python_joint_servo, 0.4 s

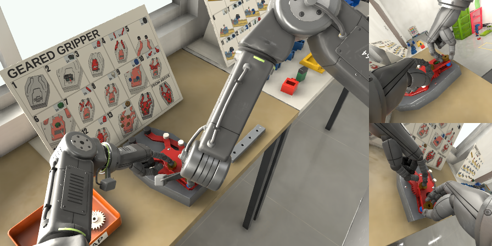R joints 123 0 -131 114 89 -75 152, 439 -42 75, 0 0 -100, 66 -75 0, 16, tips 13 25 104, 20 53 105, 5 54 105, -9 36 47, -18 35 42. L joints 80 22 -92 64 137 -71 -65, 514 2 65, -32 -17 -93, 14 97 -22, 0, tips 27 -65 79, 24 -93 102, 4 -33 54, -8 -31 50, -19 -31 46. Torso joints 605. Base. Camera 199 316 701, 40 -56 -72, -80 -59 1
right.servo_j([2.144, 0.001, -2.287, 1.982, 1.559, -1.308, 2.656])
right.gripper.move(0.016)
right.move_thumb(0.013, 0.025, 0.104)
right.move_index(0.020, 0.053, 0.105)
right.move_middle(0.005, 0.054, 0.105)
right.move_ring(-0.009, 0.036, 0.047)
right.move_little(-0.018, 0.035, 0.042)
left.servo_j([1.400, 0.376, -1.600, 1.113, 2.390, -1.234, -1.139])
left.gripper.move(0.000)
left.move_thumb(0.027, -0.065, 0.079)
left.move_index(0.024, -0.093, 0.102)
left.move_middle(0.004, -0.033, 0.054)
left.move_ring(-0.008, -0.031, 0.050)
left.move_little(-0.019, -0.031, 0.046)
torso.move(0.605)
base.move(0.000, 0.000, 0.000)

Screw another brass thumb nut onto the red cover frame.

right.servo_j([2.167, 0.038, -2.302, 2.060, 1.427, -1.239, 2.563])
right.gripper.move(0.022)
right.move_thumb(0.013, 0.022, 0.104)
right.move_index(0.020, 0.057, 0.105)
right.move_middle(0.005, 0.057, 0.105)
right.move_ring(-0.009, 0.035, 0.047)
left.servo_j([1.402, 0.373, -1.608, 1.111, 2.380, -1.232, -1.135])
left.move_index(0.021, -0.079, 0.105)
left.move_ring(-0.008, -0.032, 0.049)
left.move_little(-0.018, -0.031, 0.046)
